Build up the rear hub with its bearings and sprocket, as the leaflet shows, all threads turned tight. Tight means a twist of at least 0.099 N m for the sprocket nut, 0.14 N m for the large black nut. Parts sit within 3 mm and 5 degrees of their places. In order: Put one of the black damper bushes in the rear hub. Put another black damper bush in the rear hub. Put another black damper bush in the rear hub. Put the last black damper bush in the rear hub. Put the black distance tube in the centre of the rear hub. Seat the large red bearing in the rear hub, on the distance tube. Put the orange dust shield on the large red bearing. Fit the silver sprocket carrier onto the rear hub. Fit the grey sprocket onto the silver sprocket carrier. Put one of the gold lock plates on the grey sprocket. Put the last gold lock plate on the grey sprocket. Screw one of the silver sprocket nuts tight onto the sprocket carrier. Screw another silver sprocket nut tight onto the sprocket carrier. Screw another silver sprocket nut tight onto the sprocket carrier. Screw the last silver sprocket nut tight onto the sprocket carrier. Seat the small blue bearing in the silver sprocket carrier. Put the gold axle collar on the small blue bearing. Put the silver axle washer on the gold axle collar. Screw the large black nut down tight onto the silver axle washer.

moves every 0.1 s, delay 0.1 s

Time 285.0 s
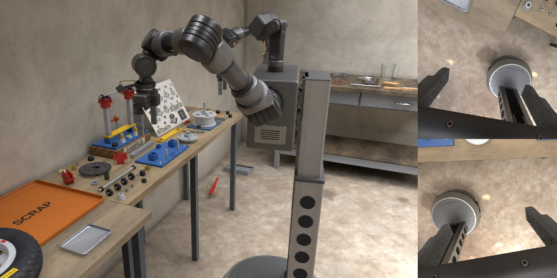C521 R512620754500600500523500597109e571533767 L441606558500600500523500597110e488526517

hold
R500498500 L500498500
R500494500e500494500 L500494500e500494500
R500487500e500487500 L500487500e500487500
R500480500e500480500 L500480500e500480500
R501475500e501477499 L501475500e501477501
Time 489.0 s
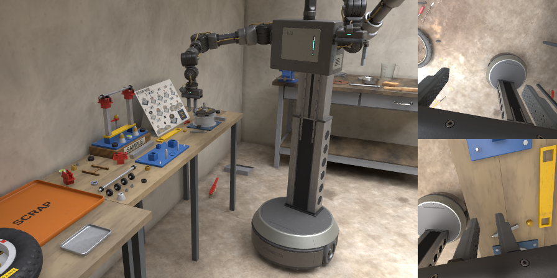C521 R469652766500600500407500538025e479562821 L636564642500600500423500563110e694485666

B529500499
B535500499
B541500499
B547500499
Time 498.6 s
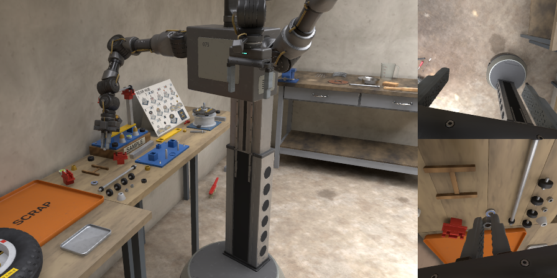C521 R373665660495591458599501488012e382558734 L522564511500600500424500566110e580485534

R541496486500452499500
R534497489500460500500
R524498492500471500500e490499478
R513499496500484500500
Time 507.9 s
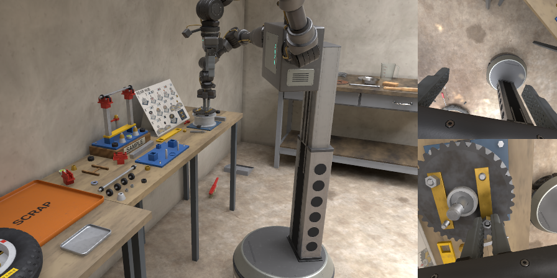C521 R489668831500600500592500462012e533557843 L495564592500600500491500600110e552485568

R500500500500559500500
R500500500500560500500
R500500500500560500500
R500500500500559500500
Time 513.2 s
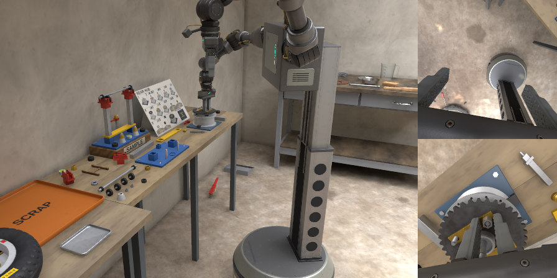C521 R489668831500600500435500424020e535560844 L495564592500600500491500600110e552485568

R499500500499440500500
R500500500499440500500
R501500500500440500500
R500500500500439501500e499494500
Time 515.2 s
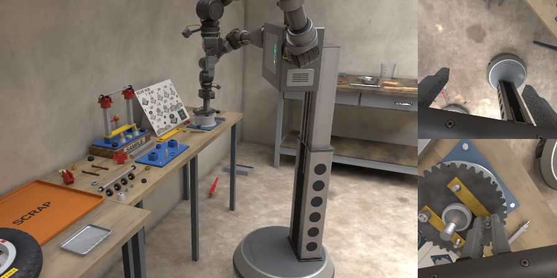C521 R489669831500600500555500416012e534559844 L495564592500600500491500600110e552485568

R500500500500561500500
R500500500500560500500
R500500500500560500500
R500500500500560500500
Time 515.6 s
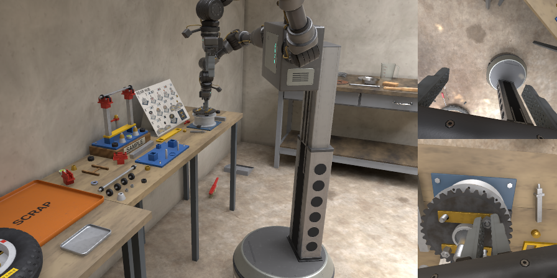C521 R489669831500600500478500403012e535560844 L494564592500600500491500600110e552485568

R500500500500560500500e500501500
R500500500500561500500
R500500500500560500500
R500500500500561500500
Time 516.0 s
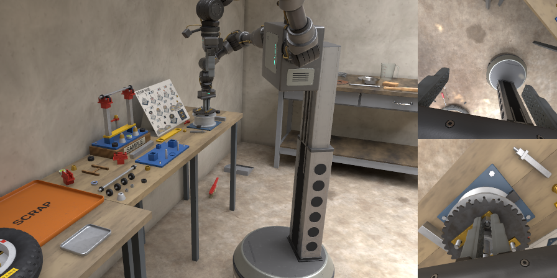C521 R489669831500600500415500448012e536561844 L495564592500600500491500600110e552485568

R500500500500560500500
R500500500500560500500
R500500500500561500500e500501500
R500500500500561500500
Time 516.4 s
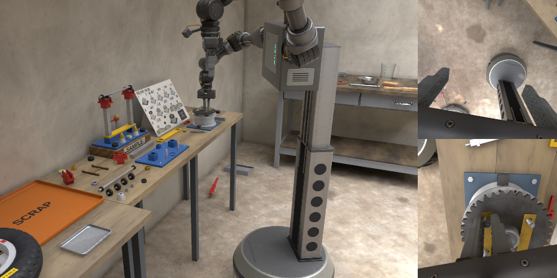C521 R489669831500600500403500526012e537563844 L495564592500600500491500600110e552485568

R500500500500561500500
R500500500500560500500
R500500500500561500500
R500500500500560500500
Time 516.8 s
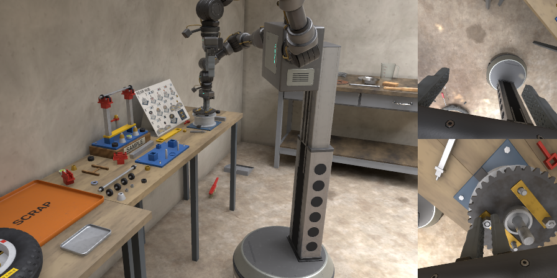C521 R489669831500600500452500588012e537563844 L495564592500600500491500600110e552485568

R500500500500560500500
R500500500500560500500e500500500
R500500500500561500500
R500500500500561500500
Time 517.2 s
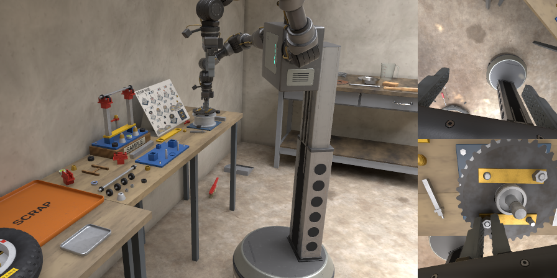C521 R489669831500600500530500595012e538565844 L495564592500600500491500600110e552485568

R500500500500548500500
R500500500500526500500
hold
hold
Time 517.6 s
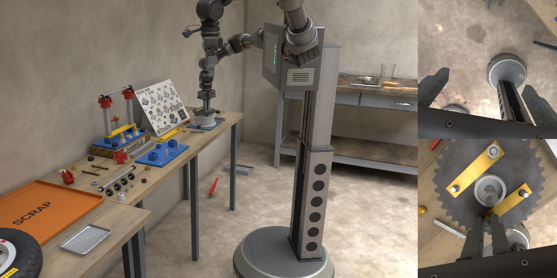C521 R489669831500600500581500559012e538565844 L495564592500600500491500600110e552485568

R500499500500500500500
R500499500500500500510
R500499500500500500508
hold
hold
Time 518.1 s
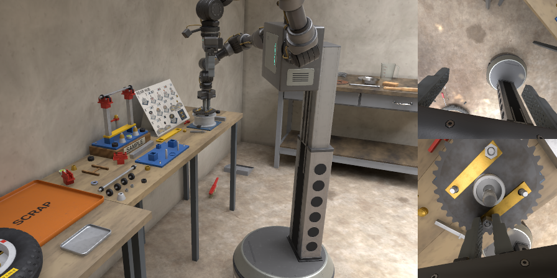C521 R489669831500600500581500559020e538565844 L494564592500600500491500600110e552485568

R500500500500496500500
R500500500500478500500
R500501500500457500500
R500500500500443500500
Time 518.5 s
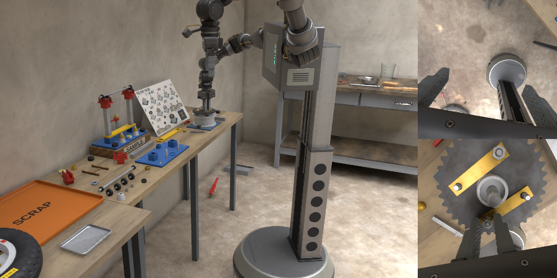C521 R489669831500600500570500572020e538565844 L495564592500600500491500600110e552485568

R500500500500440500500e498494500
R500499499500439500500
R500500499500440500500
R501500499500440500500
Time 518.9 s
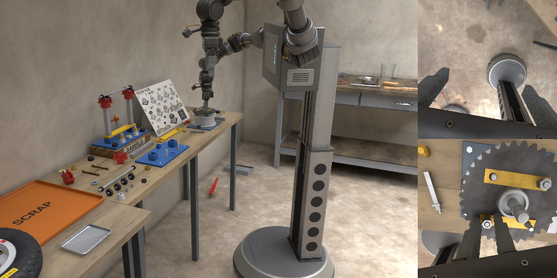C521 R489669831500600500497500600020e537564844 L495564592500600500491500600110e552485568

R501500500500440500500
R500500500500439500500
R500500500500440500500
R500500500500439500500e496494499
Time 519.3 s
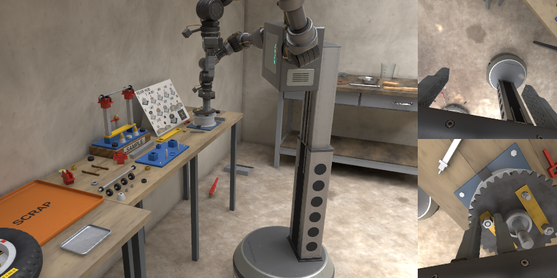C521 R489669831500600500427500568020e537563844 L495564592500600500491500600110e552485568

R500500500500439500500
R499499500500439500500
R500500500500440500500
R500500500500440500500
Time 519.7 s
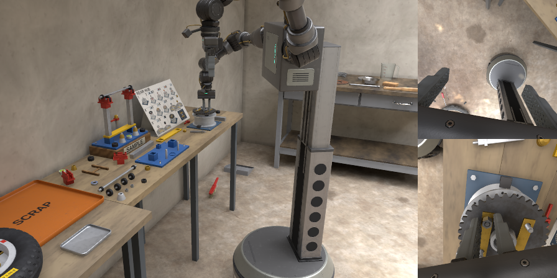C521 R489669831500600500400500493020e536562844 L494564592500600500491500600110e552485568

R500500500500440500500
R500499500500439500500
R500500500499440500500
R500500500499440500500e499495500
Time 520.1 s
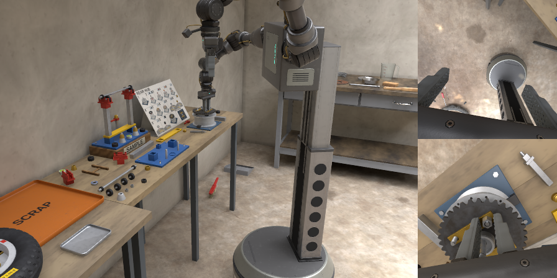C521 R489669831500600500436500423020e535561844 L495564592500600500491500600110e552485568

R500500500500440501500
R500499500500439501500
R501500500500440500500
R501500500500440500500
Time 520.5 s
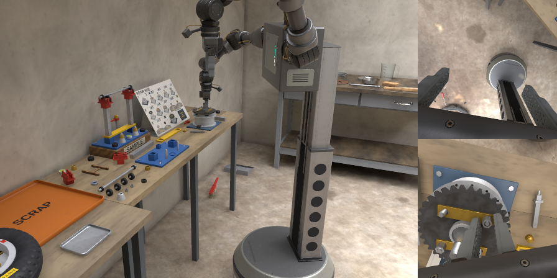C521 R489669831500600500510500401020e535560844 L495564592500600500491500600110e552485568

R500500500500439500500e495494498
R500500500500439500500
R500499500500443500500
R501500500500462500500
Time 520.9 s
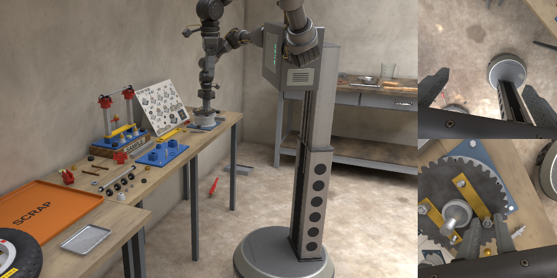C521 R489669831500600500579500439020e533558843 L494564592500600500491500600110e552485568

R500499500500483500500
hold
R500500500500500500480
hold
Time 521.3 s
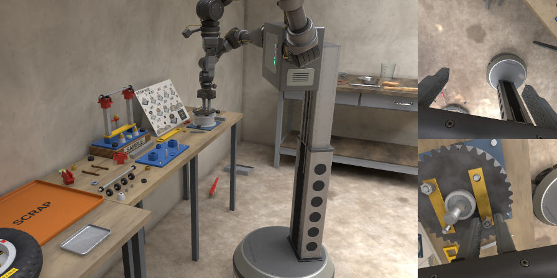C521 R489669831500600500591500460020e533558843 L495564592500600500491500600110e552485568

hold
hold
R500500500500504500500
R500500500500522500500
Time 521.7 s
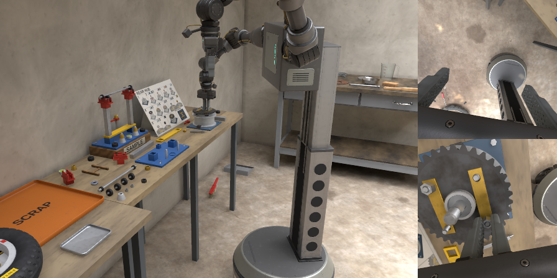C521 R489669831500600500591500459012e533558843 L495564592500600500491500600110e552485568

R500500500500543500500
R500500500500557500500
R500500500500561500500
R500500500500560500500
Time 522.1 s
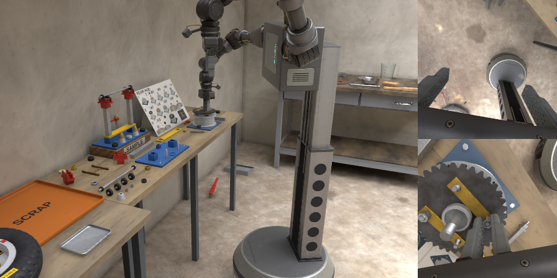C521 R489669831500600500555500416012e534559843 L494564592500600500491500600110e552485568

R500500500500560500500e500501500
R500500500500560500500
R500500500500560500500
R500500500500561500500
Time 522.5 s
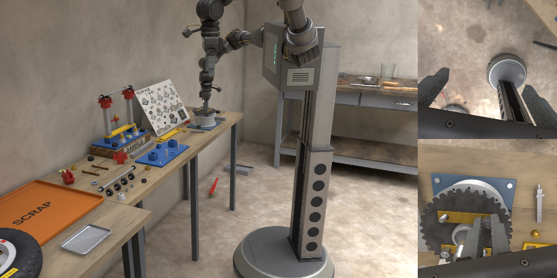C521 R489669831500600500478500402012e535560844 L495564592500600500491500600110e552485568

R500500500500561500500
R500500500500560500500
R500500500500560500500
R500500500500560500500e500501500
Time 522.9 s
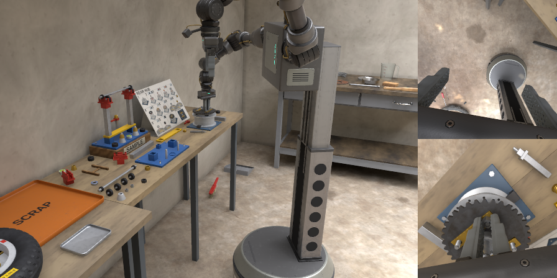C521 R489669831500600500414500448012e536561844 L495564592500600500491500600110e552485568

R500500500500560500500
R500500500500560500500
R500500500500561500500
R500500500500560500500
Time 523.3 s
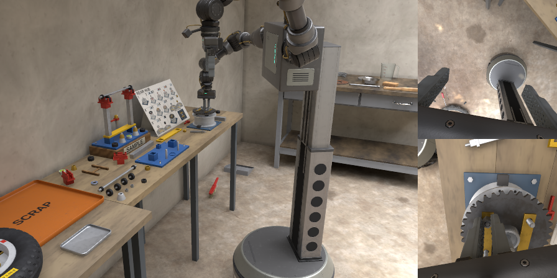C521 R489669831500600500403500526012e536562844 L494564592500600500491500600110e552485568

R500500500500561500500
R500500500500560500500
R500500500500560500500e500501500
R500500500500560500500
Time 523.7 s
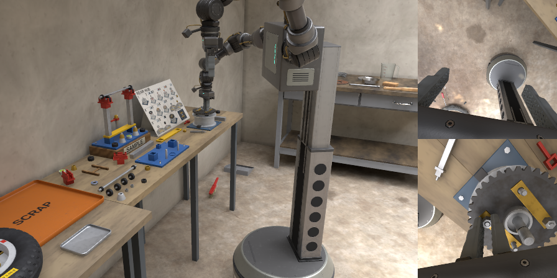C521 R489669831500600500452500588012e537564844 L495564592500600500491500600110e552485568

R500500500500560500500
R500500500500560500500
R500500500500561500500
R500500500500560500500
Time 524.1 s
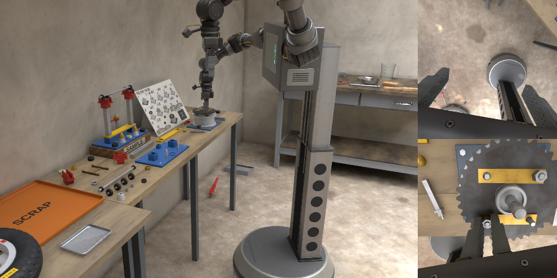C521 R489669831500600500530500595012e538564844 L494564592500600500491500600110e552485568

R500500500500557500500e500500500
R500500500500538500500
R500500500500517500500
hold
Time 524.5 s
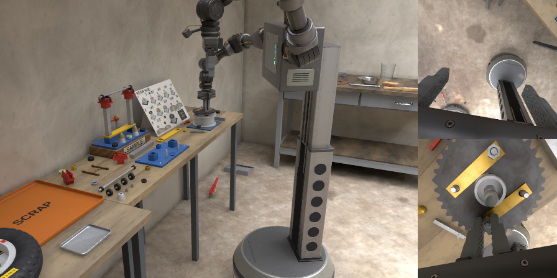C521 R489669831500600500580500559012e538565844 L495564592500600500491500600110e552485568

hold
R500500500500500500510
R500500500500500500508
hold
hold
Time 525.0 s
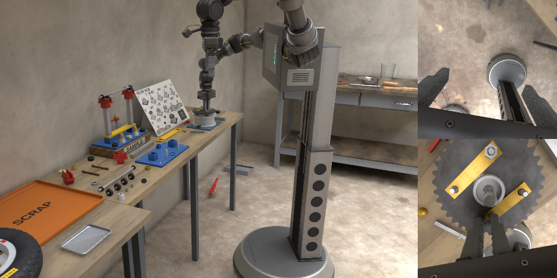C521 R489669831500600500581500559018e538565844 L495564592500600500491500600110e552485568

R500500500500496500500
R500500500500479500500
R500500499500459500500
R500500499500446500500
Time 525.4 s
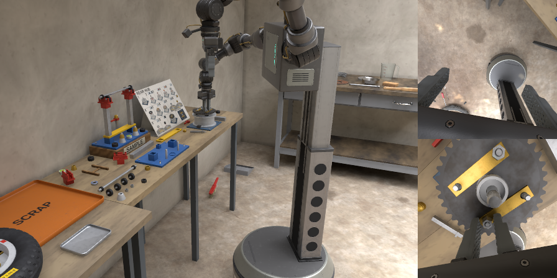C521 R489669831500600500570500571020e538565844 L495564592500600500491500600110e552485568

R501500500500443500500
R500500500500443500500
R500499500500444500500e499496500
R500499500500443500500
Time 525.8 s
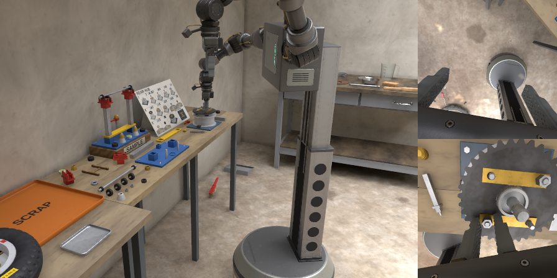C521 R489669831500600500502500600020e538565844 L495564592500600500491500600110e552485568

R500500500500443500500
R501500500500443500500
R500500500500444500500e496497499
R500500500500443500500
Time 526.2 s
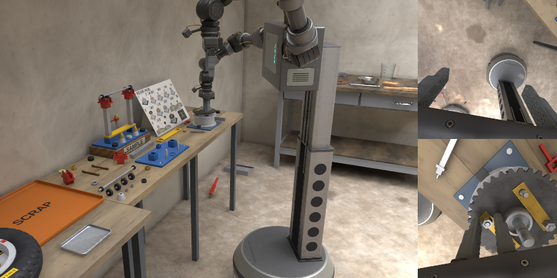C521 R489669831500600500433500574020e537564844 L494564592500600500491500600110e552485568

R500500500500443500500
R500500500500443500500
R500500500500443500500
R500500500500443500500
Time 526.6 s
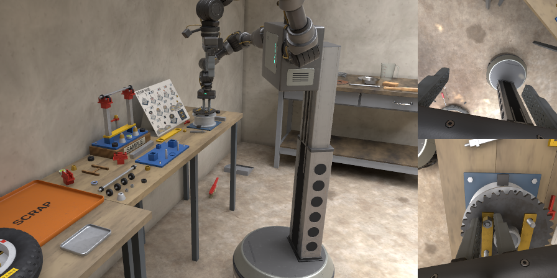C521 R489669831500600500400500508020e536562844 L494564592500600500491500600110e552485568

R500500500500443500500e496495499
R500500500500442500500
R500499499500443500500
R501499499500443500500
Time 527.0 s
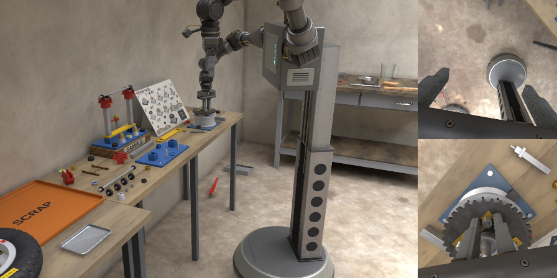C521 R489669831500600500423500437020e535561844 L495564592500600500491500600110e552485568

R501500500500443500500
R500500501500443500500
R500500500500446500500
R500500500500464500500
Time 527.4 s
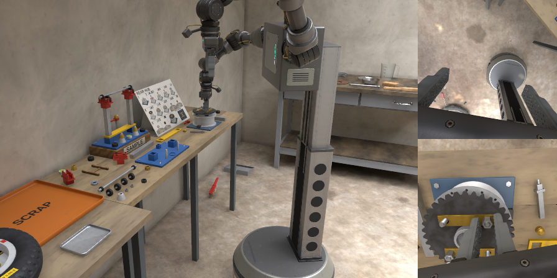C521 R489669831500600500488500401020e535560844 L495564592500600500491500600110e552485568

hold
Re500497500
R500499500499500500480
hold
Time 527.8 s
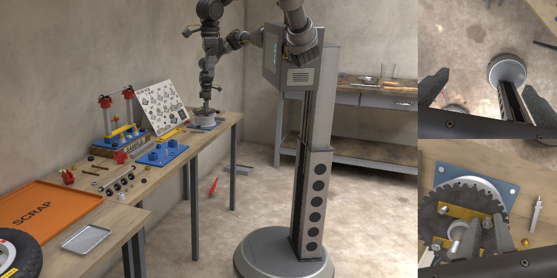C521 R489669831500600500510500401020e534560843 L494564592500600500491500600110e552485568

R500500500500500500500
hold
hold
hold
R500500500500503500500
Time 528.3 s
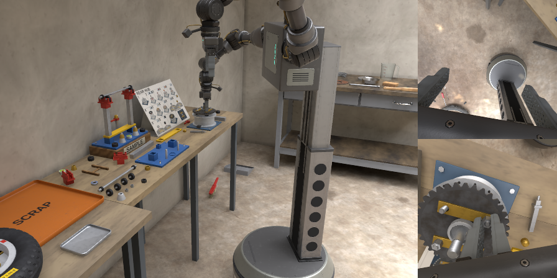C521 R489669831500600500510500401012e534560843 L495564592500600500491500600110e552485568

R500500500500521500500
R500500500500540500500
R500500500500552500500
R500500500500556500500
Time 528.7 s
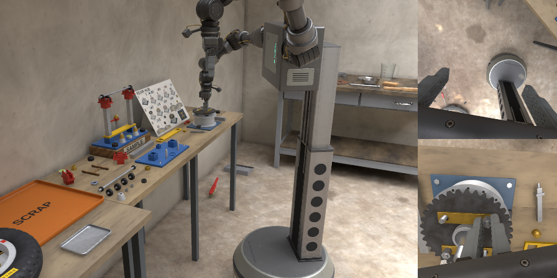C521 R489669831500600500477500403012e535560844 L494564592500600500491500600110e552485568

R500500500500556500500e500501500
R500500500500556500500
R500500500500555500500
R500500500500556500500
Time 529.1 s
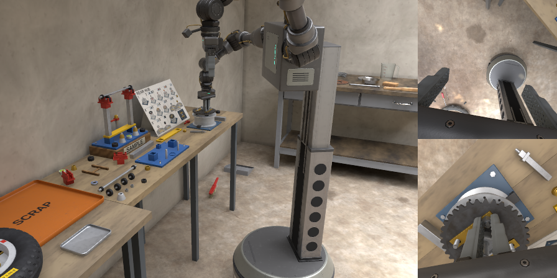C521 R489669831500600500417500444012e535561844 L495564592500600500491500600110e552485568

R500500500500556500500
R500500500500556500500
R500500500500556500500
R500500500500556499500e498501499
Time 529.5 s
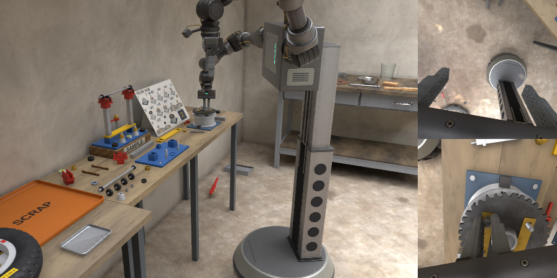C521 R489669831500600500401500515012e537562844 L495564592500600500491500600110e552485568

R500500500500556499500
R500500500500556500500
R500500500500556500500
R500500500500556500500
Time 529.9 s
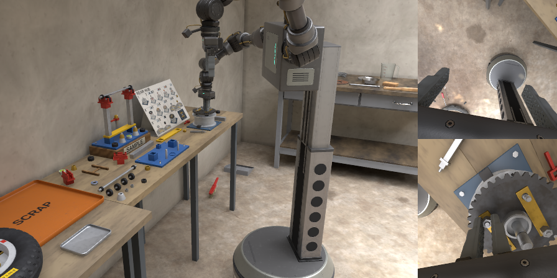C521 R489669831500600500438500578012e537563844 L494564592500600500491500600110e552485568

R500500500500556500500
R500500500500552500500
R500500500500535500500
hold
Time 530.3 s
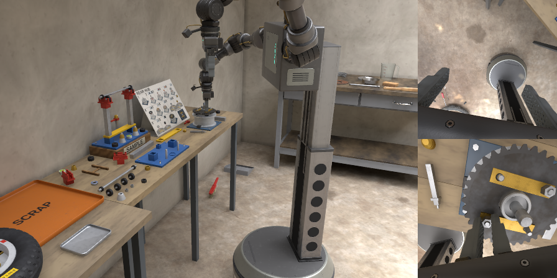C521 R489669831500600500503500600013e538564844 L495564592500600500491500600110e552485568

R500500500500504500500
hold
R500500500500501500500
hold
R500500500500501500510
R500500500500501500507
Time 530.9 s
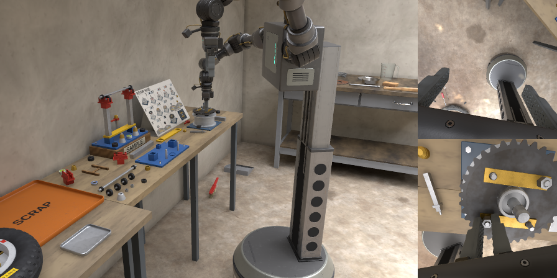C521 R489669831500600500510500599013e538565844 L495564592500600500491500600110e552485568

hold
hold
R500492499
R500479498500499500500
